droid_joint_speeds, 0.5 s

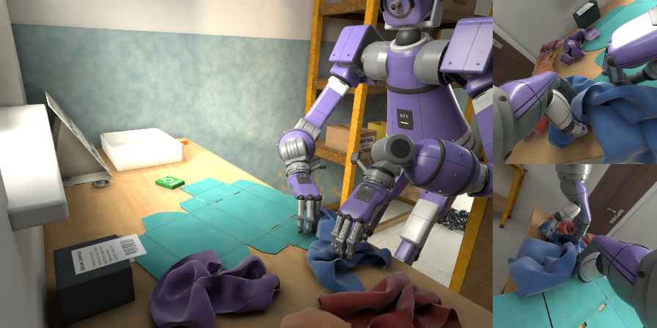R joints 58 15 -46 88 51 -44 -25, 523 87 755, 17 30 -94, 46 82 34, 0, tips 13 51 121, 21 46 124, 4 51 124, -13 47 122. L joints 48 35 -31 113 14 -82 46, 512 193 769, -1 0 -100, -99 -15 1, 69, tips 15 -5 124, 21 -89 125, 4 -89 125, -13 -88 122. Torso joints 385. Base. Camera 1036 560 1155, -53 -78 -33, -83 55 2

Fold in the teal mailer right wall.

[0.00, 0.00, 0.00, 0.00, 0.00, 0.00, 0.00, 1.00, 0.000, 0.000, 0.000, 0.000, 0.000, 0.000, 0.000, 0.000, 0.000, 0.000, 0.000, 0.000, -0.01, -0.01, -0.01, -0.03, -0.02, 0.03, 0.00, 0.38, 0.000, -0.011, 0.000, 0.000, 0.010, 0.000, 0.000, 0.009, 0.000, 0.000, 0.010, -0.001, 0.000, 0.000, 0.000, 0.000]
